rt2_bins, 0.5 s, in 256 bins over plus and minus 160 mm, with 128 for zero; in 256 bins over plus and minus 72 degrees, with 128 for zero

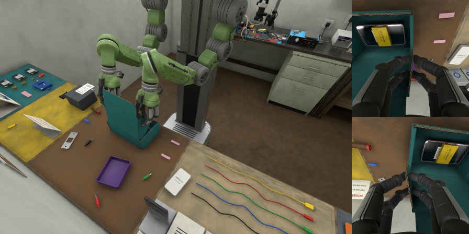R 582 -139 161, 33 1 -94, -8 100 -1, 0, tips 19 -11 146, 18 3 144, -18 8 145, -18 -5 145. L 584 66 160, 33 -2 -94, 10 100 1, 0, tips 19 10 147, 18 -4 145, -18 -7 146, -18 6 146. Base. Camera 936 410 712, -59 -32 -74, -50 87 2

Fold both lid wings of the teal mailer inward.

0 109 134 110 138 96 105 255 128 128 128 128 128 128 128 128 128 128 128 128 109 122 110 118 97 151 255 128 128 128 128 128 128 128 126 129 128 128 128 128 128 128
